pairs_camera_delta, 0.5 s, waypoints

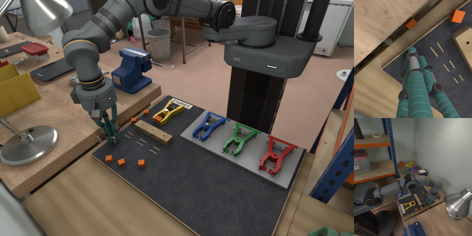R -215 59 713, 7 76 65, 56 -57 61, 16. Base. Camera 529, -7 -76 -65

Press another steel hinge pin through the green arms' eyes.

position x=+15 y=-35 z=-40 rotation rx=-4.0 ry=-11.0 rz=-13.1 grip=-7 | base forward=+0 left=+0 turn_left=+0.0
